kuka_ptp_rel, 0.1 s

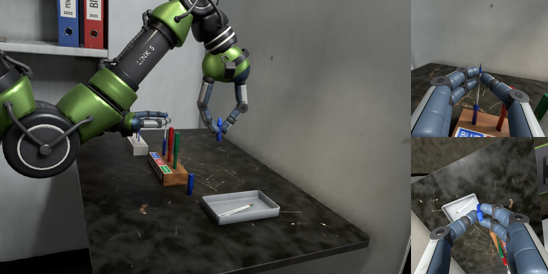R joints -15 26 113 -17 -101 -163, 587 -121 1000, 0 0 -100, -98 21 0, 0, tips 0 -9 146, 12 10 147, -12 6 145. L joints 10 -21 111 90 -35 0, 557 250 911, 97 26 0, 26 -97 1, 1, tips 0 9 146, 12 -9 147, -12 -9 147. Torso joints 570. Base. Camera 347 -709 1161, 33 90 -29, 94 -31 9

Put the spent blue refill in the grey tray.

L: PTP_REL {A1 -1.25, A2 1.10, A3 1.92, A4 -7.18, A5 -1.00, A6 8.85}
L: GRIP(0.0)
